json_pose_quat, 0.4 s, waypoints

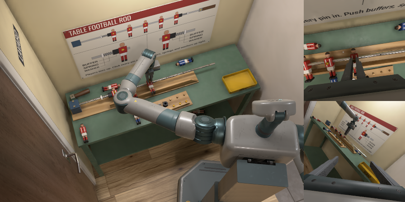R 344 -101 114, 60 79 -12, 73 -48 48, 128. L 546 544 110, 0 0 -100, 42 -91 0, 12. Base. Camera -482 414 1791, 46 5 -89, 10 -100 -1
{"right": {"position": [0.344, -0.101, 0.114], "rotation": [0.139, -0.566, -0.489, -0.649], "gripper": 0.128}, "left": {"position": [0.546, 0.544, 0.110], "rotation": [0.000, 0.977, 0.213, 0.002], "gripper": 0.012}, "base": [0.000, 0.000, 0.000]}

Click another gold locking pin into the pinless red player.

{"left": {"position": [0.546, 0.544, 0.093], "gripper": 0.000}}
